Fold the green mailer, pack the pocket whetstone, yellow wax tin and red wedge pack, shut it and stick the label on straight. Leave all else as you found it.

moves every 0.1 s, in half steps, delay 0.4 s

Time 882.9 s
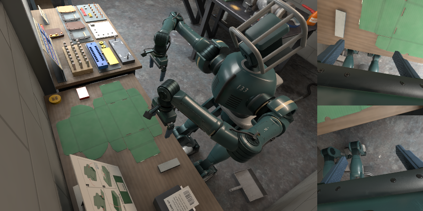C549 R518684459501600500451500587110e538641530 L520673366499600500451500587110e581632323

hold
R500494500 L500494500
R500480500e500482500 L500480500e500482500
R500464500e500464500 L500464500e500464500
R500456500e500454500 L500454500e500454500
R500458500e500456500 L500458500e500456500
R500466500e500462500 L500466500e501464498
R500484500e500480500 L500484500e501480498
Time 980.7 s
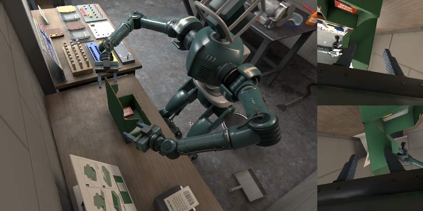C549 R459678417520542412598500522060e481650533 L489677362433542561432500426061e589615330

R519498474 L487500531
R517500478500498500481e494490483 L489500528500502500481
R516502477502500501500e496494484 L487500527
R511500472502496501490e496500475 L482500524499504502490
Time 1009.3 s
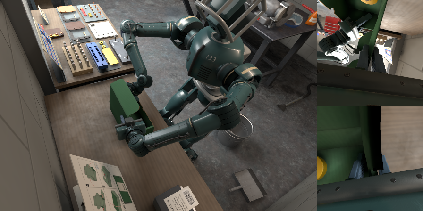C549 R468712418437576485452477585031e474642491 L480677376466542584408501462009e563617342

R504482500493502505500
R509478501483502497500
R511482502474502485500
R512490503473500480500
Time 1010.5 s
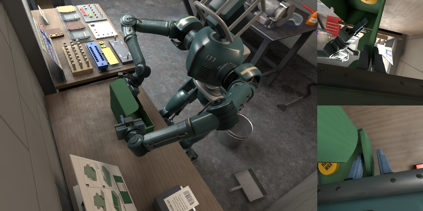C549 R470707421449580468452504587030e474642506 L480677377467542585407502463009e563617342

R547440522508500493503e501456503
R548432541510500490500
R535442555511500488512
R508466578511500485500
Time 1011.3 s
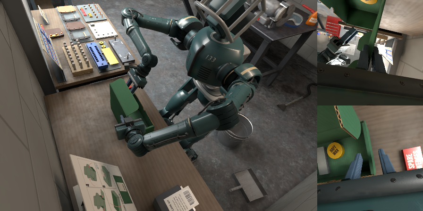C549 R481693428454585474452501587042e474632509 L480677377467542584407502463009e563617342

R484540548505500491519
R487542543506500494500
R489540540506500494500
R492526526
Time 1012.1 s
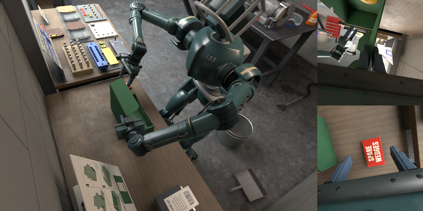C549 R474702456469594483452500588087e484637539 L480677377467542584407502463009e563617342

R500528496
R500536496500498500496
R501534498e495508493
R500536500500500500496e495504493
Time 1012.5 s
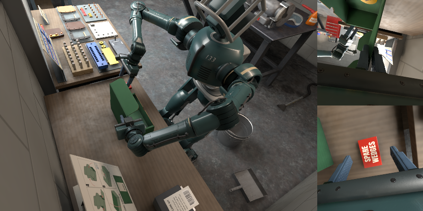C549 R473704457470594483452500588087e484637540 L480677377467542584407502463009e563617342

R500532500500500500500e497508494
R500520500500500500495
R500508500
hold
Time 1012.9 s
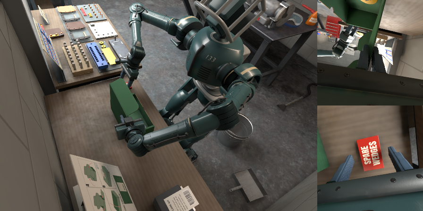C549 R473709456470594483451500587079e483640538 L480677377467542584407502463009e563617342

R500500500500500500496
hold
R500500500500500500496
hold
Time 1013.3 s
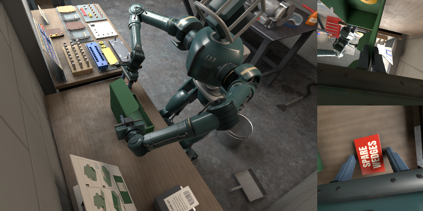C549 R473715456470594483451500587070e483641537 L480677377467542584407502463009e563617342

R500500500500500500496
hold
R500500500500500500496
hold
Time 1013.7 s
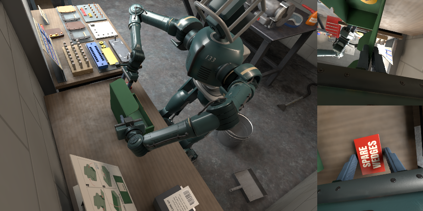C549 R473715456470594483451500587062e483641537 L480677377467542584407502463009e563617342

R500500500500500500496
hold
R500500500500500500496
hold
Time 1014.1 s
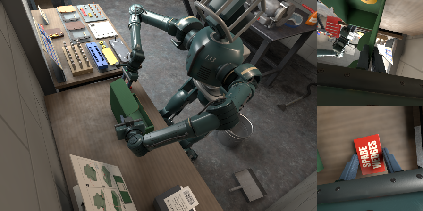C549 R473715456470594483451500587054e483641537 L480677377467542584407502463009e563617342

R500500500500500500496
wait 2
R501468498500500500505
R506436494
R514412483
R524406470500502500500
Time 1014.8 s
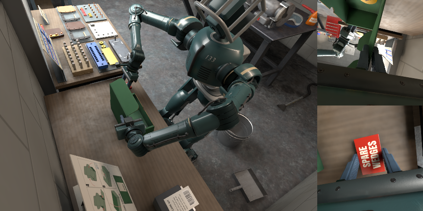C549 R473715456470594483451500587051e483641537 L480677377467542584407502463009e563617342

R533416447500504500500
R539436428e469460413
R543462409e467464393
R542484402498500499500e474478384
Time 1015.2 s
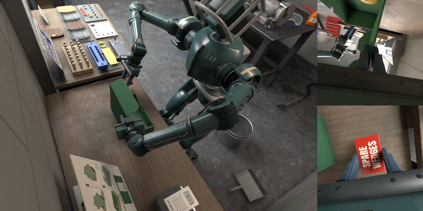C549 R475703455470594483451500587051e483637537 L480677377467542584407502463009e563617342

R534498397
R524504394
R511516400
R499532417
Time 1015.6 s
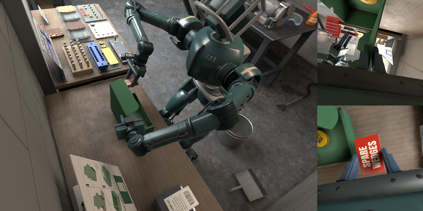C549 R484689438470594485453499588051e477629521 L480677377467542584407502463009e563617342

R489554450
R486570476
R482574492
R482572495
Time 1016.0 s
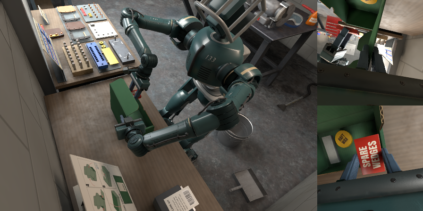C549 R488691417470594484453500588051e475628496 L480677377467542584407502463009e563617342

R489562496
R492550498
R497526501
R500508500
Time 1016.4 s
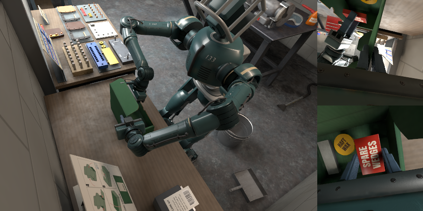C549 R485705411470594484453500588051e475636489 L480677377467542584407502463009e563617342

hold
hold
R500500500500500500510
R500500500500500500507
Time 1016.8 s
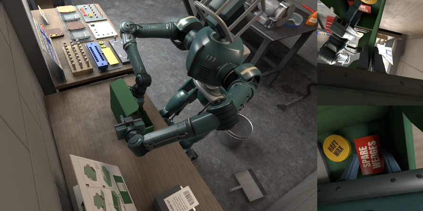C549 R484714411470594484453500588051e475642488 L480677377467542584407502463009e563617342

hold
hold
R503484502
R509458505
R517430510
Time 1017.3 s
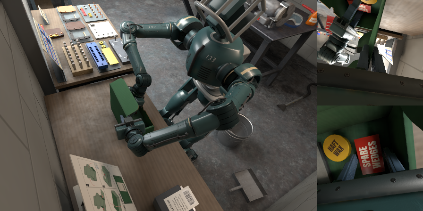C549 R484714411470594484453500588058e475642488 L480677377467542584407502463009e563617342

R525412517
R525414524499504497500e499446525
R521434533497510489500
R512454535492516482500
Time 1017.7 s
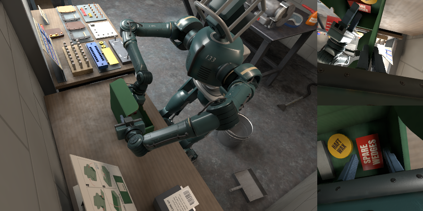C549 R485708411470594484453500588058e475639488 L480677377467542584407502463009e563617342

R504472533488522477500
R501484531487526474500
R501488531487526474500
R500490532487526474500
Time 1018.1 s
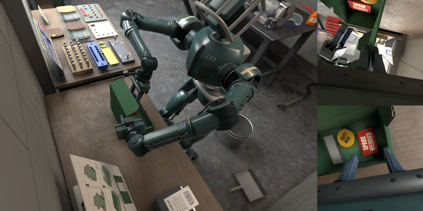C549 R490692417474595483457504590058e474630494 L480677377467542584407502463009e563617342

R497490533487526474500
R495488532487526474500
R493488528487526474500
R490490526487526474500
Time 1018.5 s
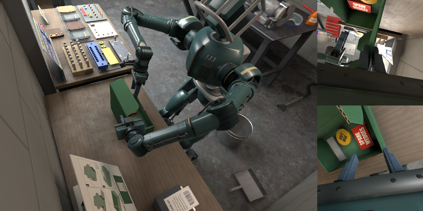C549 R491688424488597477476519595058e474631506 L480677377467542585407502463009e563617342

R486488524487526474500
R483488522487526474503
R481488521487526474500
R478488518487526474500
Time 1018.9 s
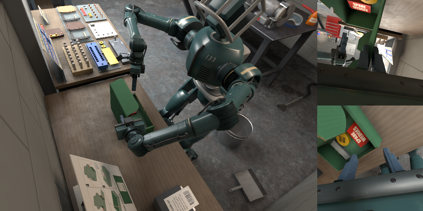C549 R490686430500596470497530595058e476634520 L480677377467542585407502463009e563617342

R476488514487524474500
R474490513487524474500
R471488514487526474500
R471488511487526474500
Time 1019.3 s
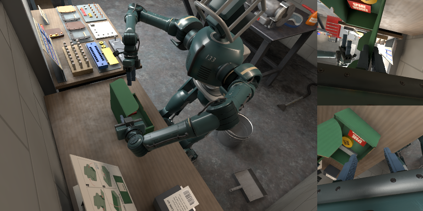C549 R486683435512590459525537589061e480637532 L480677377467542585407502463009e563617342

R469488505486526476500
R470490504486526476500
R471492502487526474500
R470494499487526474500
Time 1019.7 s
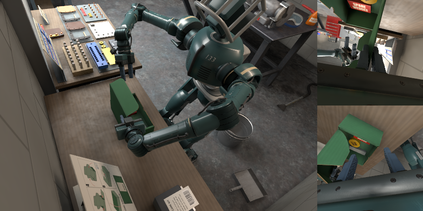C549 R481680437519584449546538580061e484640539 L480677377467542585407502463009e563617342

R469494494487526474500
R469496489487526474500
R469496487486526476500
R469500482486526476500
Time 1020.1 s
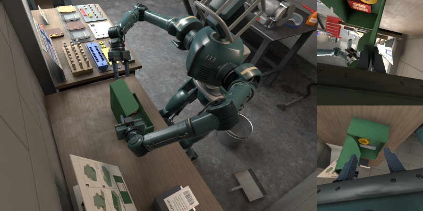C549 R474678438524573435570534563061e487642544 L480677377467542585407502463009e563617342

R472502477486526476500e498506496
R472504472487526474500e495504493
R471502470487526474500
R471504470486526476500
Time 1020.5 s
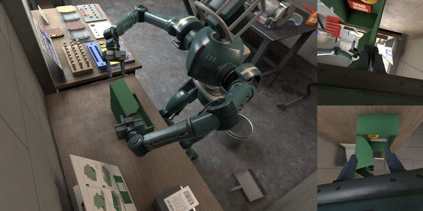C549 R467677436523561424586524545061e487644545 L480677377467542585407502463009e563617342

R471504470484526475500
R479504476489520480500
hold
hold
